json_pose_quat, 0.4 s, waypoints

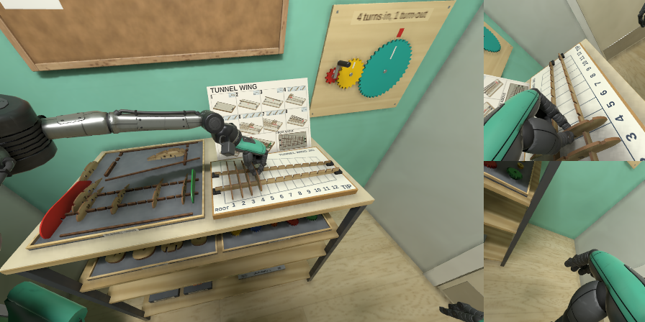R 301 -433 711, 0 0 -100, 100 0 0, 96, tips 15 -12 123, 21 106 124, 4 106 125, -13 107 122, -28 104 102. L 537 95 920, 1 -7 -100, -52 85 -6, 0, tips 15 -40 125, 16 -55 126, 6 -44 65, -10 -43 57, -22 -41 52. Base. Head 15 30. Camera 155 24 1280, 74 23 -63, 26 -96 -4
{"right": {"position": [0.301, -0.433, 0.711], "rotation": [0.002, 0.707, 0.707, 0.000], "gripper": 0.096, "thumb": [0.015, -0.012, 0.123], "index": [0.021, 0.106, 0.124], "middle": [0.004, 0.106, 0.125], "ring": [-0.013, 0.107, 0.122], "little": [-0.028, 0.104, 0.102]}, "left": {"position": [0.537, 0.095, 0.920], "rotation": [0.002, 0.270, -0.962, 0.033], "gripper": 0.000, "thumb": [0.015, -0.040, 0.125], "index": [0.016, -0.055, 0.126], "middle": [0.006, -0.044, 0.065], "ring": [-0.010, -0.043, 0.057], "little": [-0.022, -0.041, 0.052]}, "base": [0.000, 0.000, 0.000], "head": [0.270, 0.531]}

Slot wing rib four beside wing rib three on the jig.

{"right": {"position": [0.301, -0.432, 0.711]}, "left": {"position": [0.536, 0.094, 0.912], "rotation": [-0.011, 0.269, -0.962, 0.033], "thumb": [0.016, -0.049, 0.122], "index": [0.017, -0.046, 0.123], "little": [-0.021, -0.041, 0.053]}}
